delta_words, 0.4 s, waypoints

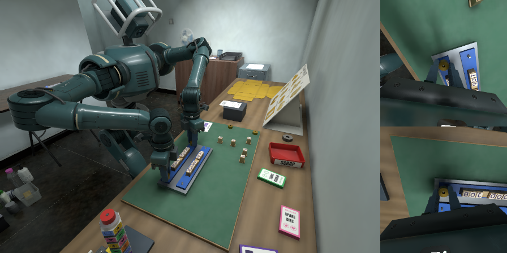R -92 454 451, 0 100 0, 14 0 99, 22. L -1 453 643, 0 100 0, 54 0 -84, 24. Base. Camera 511, -1 51 86, 100 2 0

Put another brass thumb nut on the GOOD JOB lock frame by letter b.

R right 1 down 1 cw 49 close 22 L down 1 cw 48 close 24 B500500500
